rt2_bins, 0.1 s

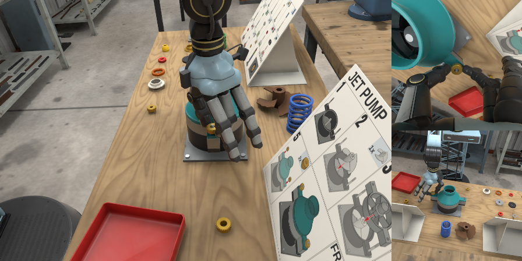R 829 -173 121, -1 0 -100, 50 -86 -1, 24, tips 0 -25 175, 30 106 171, 0 22 177, -30 106 171. Base. Camera 775 -712 536, 2 78 -62, 99 -10 -9

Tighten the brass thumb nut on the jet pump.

0 128 128 128 129 127 164 215 128 128 128 128 128 128 128 128 128 128 128 128 128 128 128
